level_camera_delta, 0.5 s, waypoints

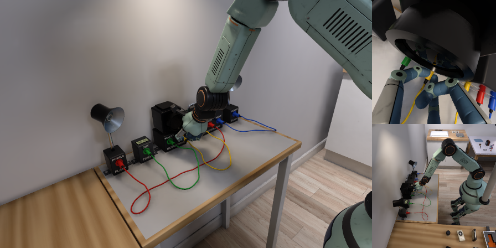R -28 443 758, -36 79 49, 78 -3 62, 14, tips 0 -17 141, -18 -10 95, -6 3 143. Base. Camera 494, -3 46 89, 100 6 0

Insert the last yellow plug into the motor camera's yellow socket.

R498501503500500500509t500493498i500500500m491505499 B500500500
